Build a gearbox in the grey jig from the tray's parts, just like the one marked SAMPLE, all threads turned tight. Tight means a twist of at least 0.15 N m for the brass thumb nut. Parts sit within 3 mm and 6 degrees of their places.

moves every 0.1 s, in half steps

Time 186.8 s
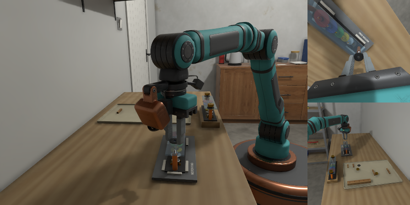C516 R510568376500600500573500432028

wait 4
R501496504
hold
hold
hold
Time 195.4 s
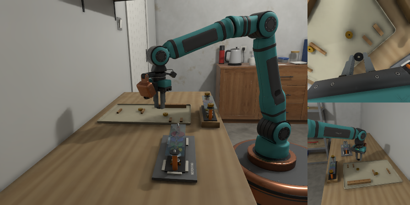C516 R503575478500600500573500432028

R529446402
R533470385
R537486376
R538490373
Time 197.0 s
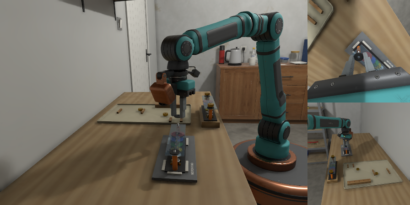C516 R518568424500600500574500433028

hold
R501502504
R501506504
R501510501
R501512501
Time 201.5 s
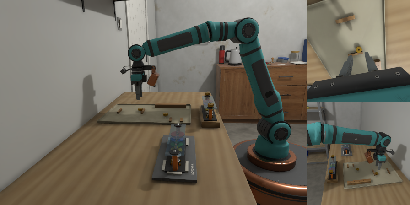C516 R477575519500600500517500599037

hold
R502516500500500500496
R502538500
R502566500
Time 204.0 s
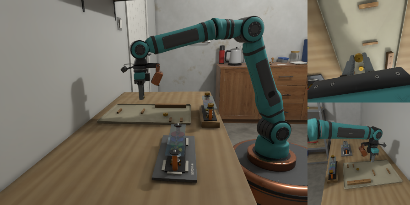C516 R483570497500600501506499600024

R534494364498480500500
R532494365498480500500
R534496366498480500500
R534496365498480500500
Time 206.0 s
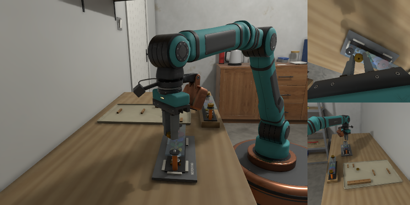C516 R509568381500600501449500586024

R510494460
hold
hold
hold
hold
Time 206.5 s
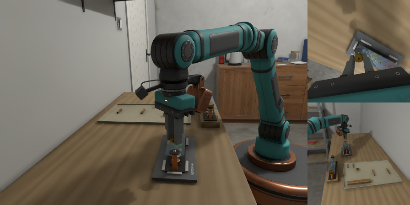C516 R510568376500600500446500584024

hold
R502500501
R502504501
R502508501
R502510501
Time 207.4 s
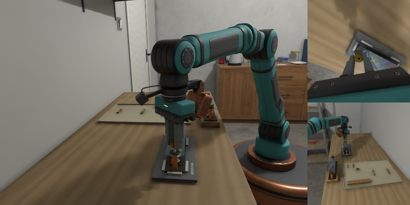C516 R510572376500600500446500584024

R502512501
R502512501
hold
R501502503
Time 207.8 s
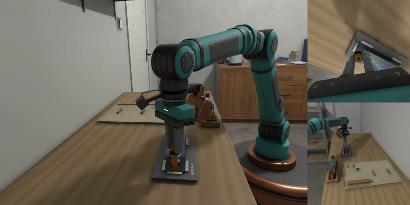C516 R510574376500600500446500584024

hold
hold
R501498503500546500500
R502498501500592500500
R502498501500630500500
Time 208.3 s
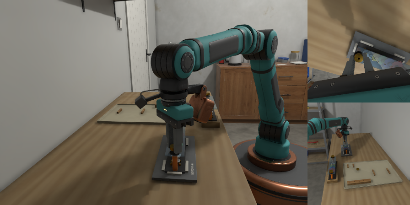C516 R510574376500600500457500590024

R501498503500638500500
R502498502500640500500
R502498502500640500500
R502498501500642500500
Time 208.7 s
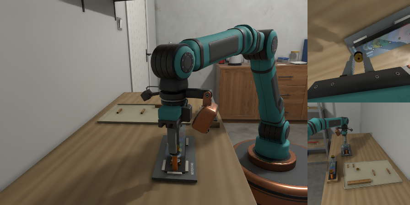C516 R510574376500600500536500593024

R501498502500642500500
R501498502500642500500
R502498501500640500500
R502498501500640500500
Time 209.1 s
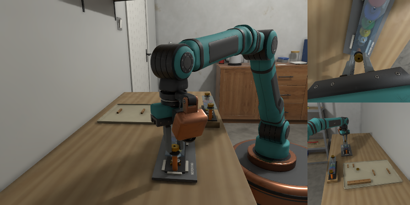C516 R510574376500600500597500525024

R502498501499640502500
R502498502500642502500
R500498502500642502500
R501498502500642500500
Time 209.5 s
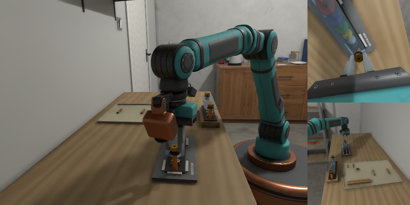C516 R510574376500600500584500445024

R501498502500640500500
R501498501500640500500
R502498501501640503500
R502498501499642502500
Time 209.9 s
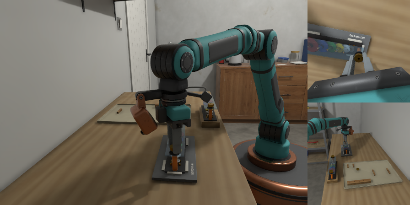C516 R510574376501600500516500401024

R500498502500642500500
R500498502500642500500
R501498502500640500500
R501498502500640500500
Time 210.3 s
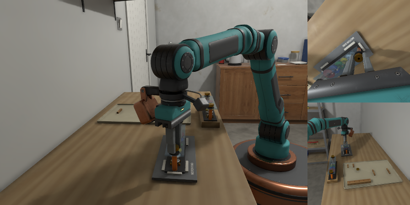C516 R510574376500600500437500423024

R501498502500640500500
R502498501500642500500
R501498503500642500500
R501498502500642500500
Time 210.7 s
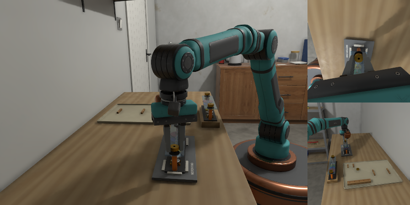C516 R510574376500600500400500495024

R502498502500634500500
R502498502500594500500
hold
R502498503500514500500
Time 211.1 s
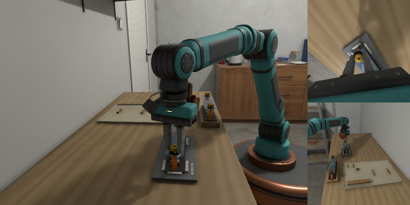C516 R510574376500600500416500554024

hold
hold
R502498503500454500510
R501498502500408500508
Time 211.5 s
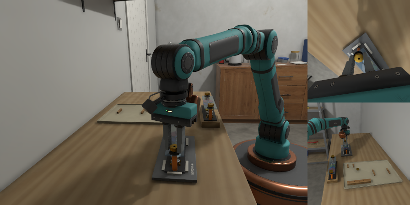C516 R510574376500600500416500554026

R503496501500370500500
R503496501500360500500
R502496502500358500500
R502496502500358500500
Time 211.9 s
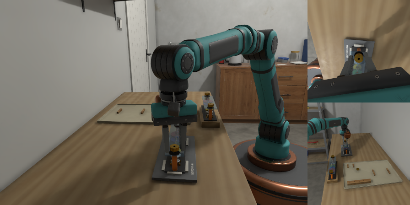C516 R510575376500600500403500475032

R501496502500360500500
R501496503500360500500
R503496503499360502500
R501496502498358501500
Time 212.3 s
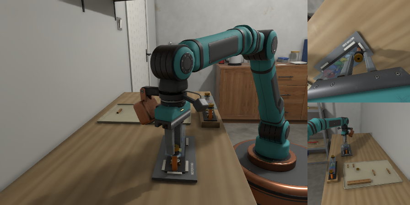C516 R510575376500600500454500411032

R504496503498358501500
R501496502500358500500
R502498502500360500500
R502496502500360500500
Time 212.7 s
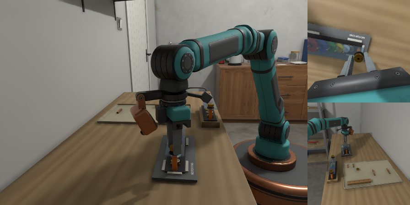C516 R510575376500600500536500407032

R501496503500360500500
R501496503500360500500
R501496501499360499500
R501496502499358498500
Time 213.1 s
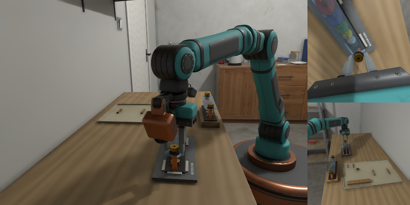C516 R510575376500600501593500463032

R501496502499358498500
R502496502500358500500
R502498502500360500500
R503496503500360500500
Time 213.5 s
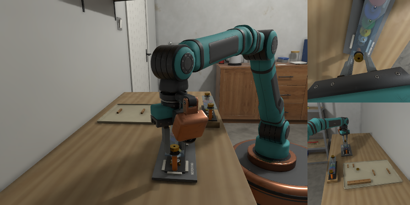C516 R510575376500600501589500545032

R501496503500360500500
R500496503500358500500
R501496502500358500500
R501496502500360500500
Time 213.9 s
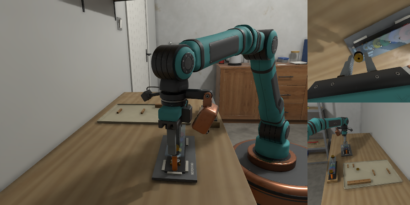C516 R510575376500600500526500596032

R502496501500360500500
R502498502500368500500
R502498502500406500500
R501496503500450500500
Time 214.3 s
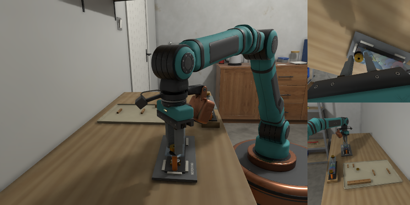C516 R510575376500600500452500588032

hold
hold
hold
R502498501500500500468
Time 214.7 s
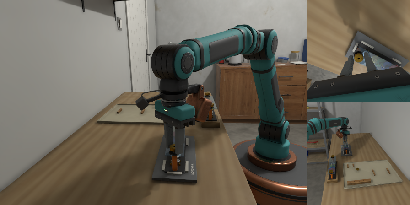C516 R510574376500600500446500584032

hold
hold
hold
R502496501500508500500
R502498501500548500500
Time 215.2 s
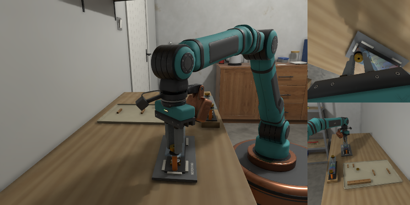C516 R510575376500600500447500585024

R502498501500592500500
R502498501500626500500
R501498503500638500500
R502498502500640500500
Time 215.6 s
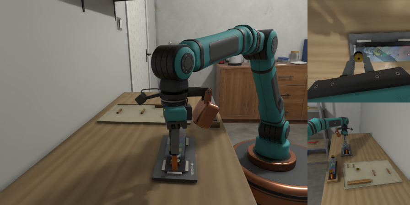C516 R510575376500600500506500600024

R502498502500640500500
R502498501500640500500
R503498501500640500500
R501498502500642500500
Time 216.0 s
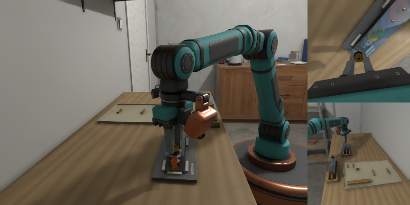C516 R510575376500600500578500563024

R502498501500642500500
R502498501500642500500
R501498502500640500500
R502498502500640500500
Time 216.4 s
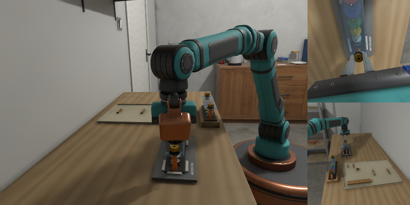C516 R510575376500600500599500484024

R502498502500640500500
R503498501500642500500
R501498502500642500500
R501498501500642500500
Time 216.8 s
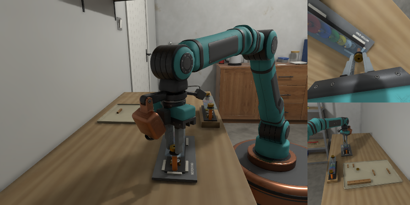C516 R510575376501600500554500416024

R502498501500640500500
R502498501500640500500
R502498502500640500500
R502498502500642500500
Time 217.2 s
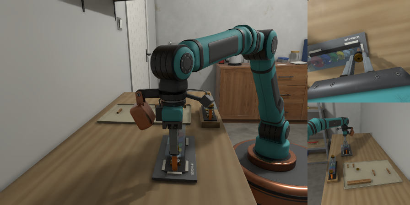C516 R510575376500600500474500403024

R502498501500642500500
R501498502500642500500
R501498502500640500500
R502498501500640500500
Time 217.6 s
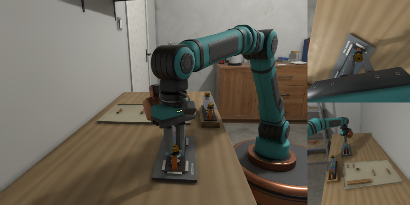C516 R510575376500600499411500455024

R502498501500640500500
R501498502500642500500
R502498502500634500500
R502496502500594500500
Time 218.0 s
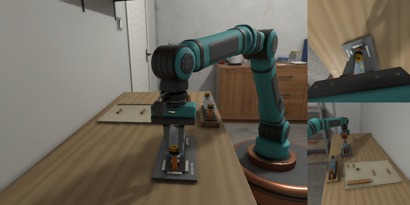C516 R510575376500600500406500535024

R501496502500550500500
hold
hold
hold
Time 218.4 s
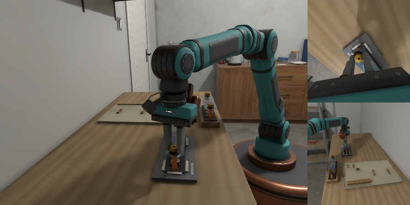C516 R510575376500600500416500555024

R501496502500454500510
R501496502500406500508
R501496502500370500500
R503498503500360500500
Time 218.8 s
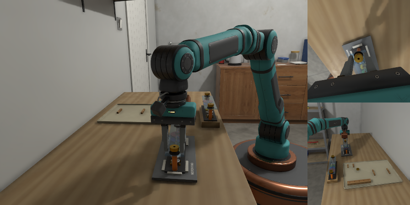C516 R510575376500600500401500516032

R502496502500360500500
R502496502500358500500
R502496501499358502500
R504496502499358502500
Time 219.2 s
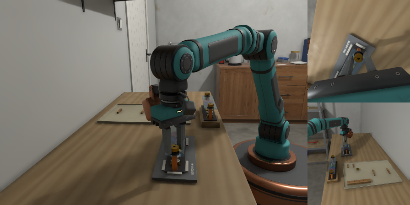C516 R510575376501600500422500437032

R503496503499360502500
R503496503500360500500
R501498502500360500500
R501496502500358500500
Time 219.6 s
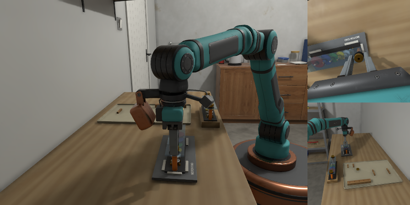C516 R510575376500600500494500400032

R502496502498358500500
R502496502498360500500
R501496503500360500500
R501496503500360500500
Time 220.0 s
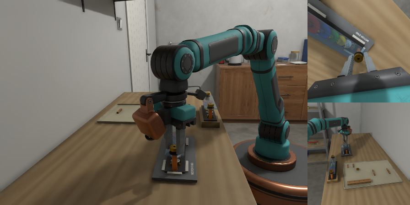C516 R510575376500600500562500422032

R501496501500358500500
R502496503500358500500
R501496504498360501500
R502496502500360500500
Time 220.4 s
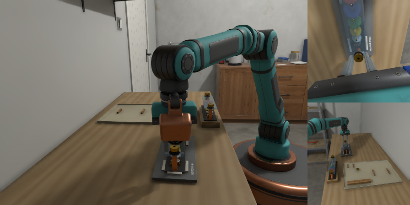C516 R510575376500600501600500505032

R502496502500360500500
R502498500500358498500
R501498503501358498500
R500496503500360500500
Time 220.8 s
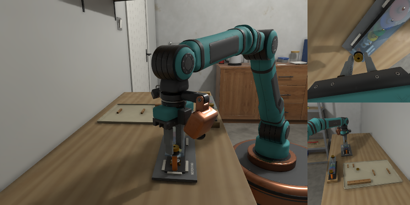C516 R510575376500600500563500577032

R501496502500360500500
R501496502500360500500
R501498502500358500500
R502498502500366500500
